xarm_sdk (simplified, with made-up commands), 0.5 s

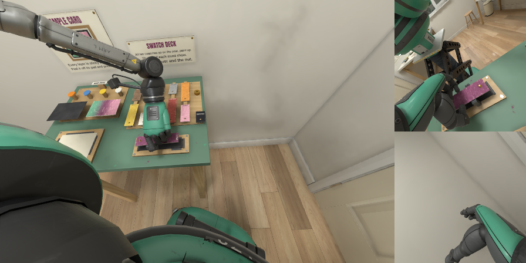R 502 -129 1256, 63 78 -4, 78 -62 11, 96, tips 15 -12 123, 21 106 124, 4 106 125, -13 107 122, -28 104 102. L 313 271 840, -2 4 -100, 90 44 0, 19, tips 17 -23 107, 17 -69 108, 6 -45 64, -10 -42 58, -21 -41 52. Base. Head 23 47. Camera 144 31 1244, 50 26 -82, 38 -92 -6
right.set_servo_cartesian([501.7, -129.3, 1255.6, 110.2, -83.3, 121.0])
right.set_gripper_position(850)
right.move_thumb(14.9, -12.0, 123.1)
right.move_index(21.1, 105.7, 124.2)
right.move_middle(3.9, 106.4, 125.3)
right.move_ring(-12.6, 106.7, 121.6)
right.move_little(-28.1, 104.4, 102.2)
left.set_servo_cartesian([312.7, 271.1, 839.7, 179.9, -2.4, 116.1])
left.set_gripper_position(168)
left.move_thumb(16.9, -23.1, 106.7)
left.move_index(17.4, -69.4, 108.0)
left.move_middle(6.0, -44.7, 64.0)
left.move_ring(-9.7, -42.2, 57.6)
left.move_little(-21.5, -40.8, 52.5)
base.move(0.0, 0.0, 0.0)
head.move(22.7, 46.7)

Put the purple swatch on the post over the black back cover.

right.set_servo_cartesian([501.8, -129.2, 1255.6, 110.1, -83.3, 121.0])
right.move_index(21.1, 105.6, 124.2)
left.set_servo_cartesian([313.0, 271.6, 812.1, 179.9, -2.4, 116.1])
left.set_gripper_position(33)
left.move_thumb(16.8, -25.7, 105.4)
left.move_index(17.5, -65.9, 106.4)
left.move_middle(6.0, -44.7, 63.9)
left.move_ring(-9.8, -41.6, 58.0)
left.move_little(-21.0, -40.5, 53.1)
base.move(-0.1, -0.1, 0.0)
